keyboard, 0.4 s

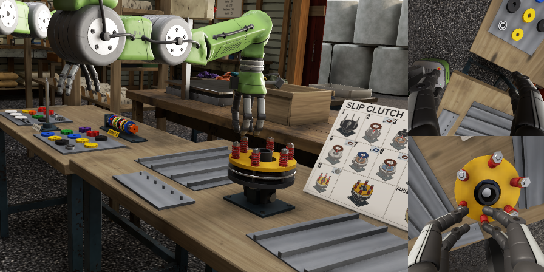R 124 234 1147, 0 100 -1, 26 0 -96, 23, tips 18 -20 146, 18 20 147, -18 20 147, -18 -20 146. L -427 215 1585, 0 100 0, 46 -1 89, 126, tips 19 74 147, 18 -74 147, -18 -74 146, -18 74 147. Base. Camera 1250, 1 22 98, 100 -6 0

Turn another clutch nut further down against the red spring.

R> a5 f2 w16 q37
